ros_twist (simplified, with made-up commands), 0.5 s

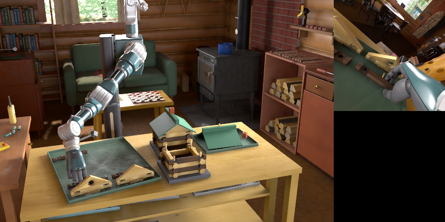R -207 -796 23, 1 0 -100, 26 -96 0, 20, tips 15 28 125, 24 63 126, 6 63 125, -10 40 66, -21 39 59. Base. Camera 9 -2161 810, 10 94 -34, 99 -11 -2

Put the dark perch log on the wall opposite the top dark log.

twist: {linear: {x: 0.004, y: 0.000, z: 0.059}, angular: {x: 0.00, y: 0.00, z: 0.00}}
gripper: {position: 0.003}
thumb: {thumb_x: 0.004, thumb_y: 0.036, thumb_z: -0.009}
index: {index_x: -0.002, index_y: -0.007, index_z: -0.005}
middle: {middle_x: -0.002, middle_y: -0.007, middle_z: -0.005}
ring: {ring_x: 0.000, ring_y: 0.000, ring_z: -0.010}
little: {little_x: 0.001, little_y: 0.003, little_z: -0.009}
cmd_vel: {linear: {x: 0.000, y: 0.000}, angular: {z: 0.000}}
